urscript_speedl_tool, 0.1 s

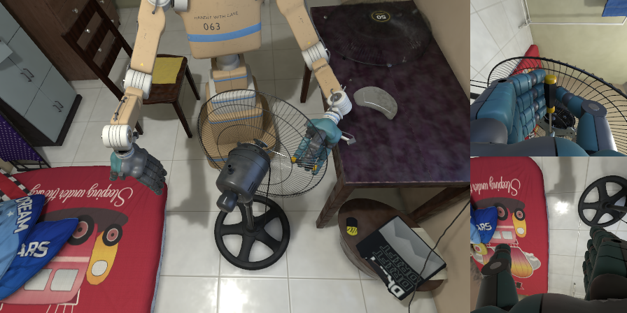R -466 908 462, -16 98 -6, 98 16 -8, 156, tips 0 -96 181, 43 93 184, 14 93 184, -14 93 184, -43 93 184. L 182 856 477, -55 22 -81, -6 -97 -22, 16, tips 0 26 180, 43 -16 183, 14 -16 183, -14 -16 183, -43 -16 183. Camera 1695, -8 86 51, 100 9 0

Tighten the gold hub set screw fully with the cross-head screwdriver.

speedl(in_tool([0.000, 0.000, 0.000, 0.00, 0.00, 0.00]), a=5) # right
rq_move(0) # right
set_thumb([0.000, 0.000, 0.000]) # right
set_index([0.000, 0.000, 0.000]) # right
set_middle([0.000, 0.000, 0.000]) # right
set_ring([0.000, 0.000, 0.000]) # right
set_little([0.000, 0.000, 0.000]) # right
speedl(in_tool([-0.006, 0.011, 0.036, 0.00, 0.00, 0.00]), a=5) # left
rq_move(253) # left
set_thumb([0.000, 0.000, 0.000]) # left
set_index([0.000, 0.000, 0.000]) # left
set_middle([0.000, 0.000, 0.000]) # left
set_ring([0.000, 0.000, 0.000]) # left
set_little([0.000, 0.000, 0.000]) # left
